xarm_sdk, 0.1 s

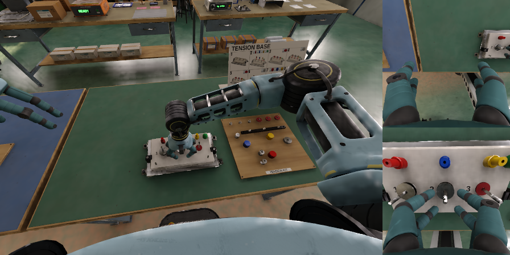R 370 -3 60, 0 0 -100, 0 -100 0, 39, tips 19 -28 131, 19 27 131, -19 24 130, -19 -23 130. L 378 362 310, 0 0 -100, 0 -100 0, 112, tips 19 66 131, 19 -66 131, -19 -66 131, -19 66 131. Base. Camera 125 -8 570, 57 -8 -82, -13 -99 0
right.set_servo_cartesian([369.7, -2.6, 60.2, -179.9, 0.1, 0.2])
right.set_gripper_position(298)
right.move_thumb(18.6, -28.0, 130.7)
right.move_index(18.6, 27.4, 130.7)
right.move_middle(-18.6, 23.9, 130.3)
right.move_ring(-18.6, -23.2, 129.9)
left.set_servo_cartesian([378.3, 362.2, 310.3, 180.0, 0.1, 0.0])
left.set_gripper_position(850)
left.move_thumb(18.6, 66.1, 131.0)
left.move_index(18.6, -66.1, 131.0)
left.move_middle(-18.6, -66.1, 131.0)
left.move_ring(-18.6, 66.1, 131.0)
base.move(0.0, 0.0, 0.0)

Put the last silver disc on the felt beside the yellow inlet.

right.set_servo_cartesian([369.5, -3.0, 75.4, -179.8, 0.1, 0.2])
right.set_gripper_position(304)
right.move_thumb(18.6, -28.6, 130.7)
right.move_index(18.6, 28.0, 130.7)
right.move_middle(-18.6, 27.2, 130.9)
right.move_ring(-18.6, -28.1, 130.8)
left.set_servo_cartesian([378.3, 362.1, 310.4, 180.0, 0.1, 0.0])
base.move(-0.1, -0.2, 0.0)
